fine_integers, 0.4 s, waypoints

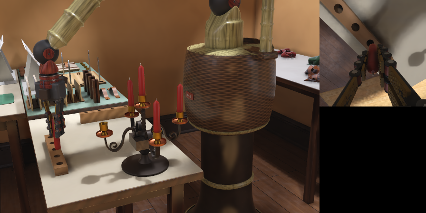R 772 37 891, 1 0 -100, -74 67 0, 18. Base. Camera 958 1289 1378, -41 -86 -32, -90 44 -3
77212,3685,89123,-12649,28664,-8,1793,0,0,0

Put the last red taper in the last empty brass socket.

69852,13359,100929,-12713,28856,63,14,-5,-1,-1
